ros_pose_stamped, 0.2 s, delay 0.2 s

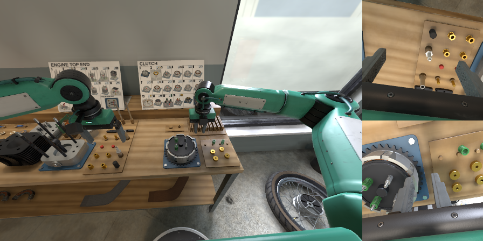R 554 -126 117, 0 0 -100, -3 -100 0, 28. L 452 250 201, 1 0 -100, 2 100 0, 110. Base. Camera 140 -5 547, 76 -5 -65, -7 -100 0
right_pose: {position: {x: 0.5542, y: -0.1256, z: 0.1174}, orientation: {x: 1.000, y: -0.013, z: 0.000, w: 0.001}}
right_gripper: {position: 0.0276}
left_pose: {position: {x: 0.4523, y: 0.2496, z: 0.2011}, orientation: {x: 0.008, y: 1.000, z: -0.001, w: 0.004}}
left_gripper: {position: 0.1097}
base: {forward: 0.0000, left: 0.0000, turn_left: 0.000}

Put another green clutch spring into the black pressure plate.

right_pose: {position: {x: 0.5587, y: -0.2080, z: 0.1012}, orientation: {x: 1.000, y: -0.013, z: 0.000, w: 0.002}}
left_pose: {position: {x: 0.4521, y: 0.2492, z: 0.2013}, orientation: {x: 0.008, y: 1.000, z: -0.001, w: 0.004}}
base: {forward: 0.0000, left: 0.0001, turn_left: 0.000}
